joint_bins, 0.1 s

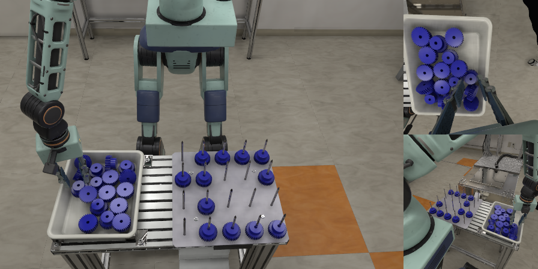R joints 35 59 -1 94 3 26 -55, 442 -305 70, 0 0 -100, 28 -96 0, 40. Torso joints 347. Base. Camera 958 -6 871, -64 6 -76, 5 100 4

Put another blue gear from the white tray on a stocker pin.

128 133 128 125 128 126 128 73 128 128 128 128
